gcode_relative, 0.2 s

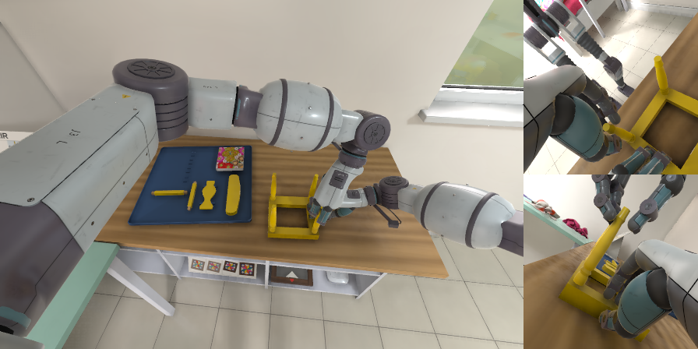R 632 -142 35, -2 57 -82, -4 82 57, 19, tips 21 38 153, 30 77 154, 6 78 155. L 572 -129 158, 17 -5 -98, 91 -39 18, 17, tips 22 -40 154, 34 -77 155, 9 -77 155. Base. Head 6 46. Camera 184 8 685, 69 7 -72, 10 -99 0

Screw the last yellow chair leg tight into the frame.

T1 G91 G1 X0.0 Y0.0 Z0.0 A0.0 B0.0 C0.0 S15.8
T2 G91 G1 X-0.7 Y1.0 Z-1.2 A0.1 B-0.5 C25.9 S16.4
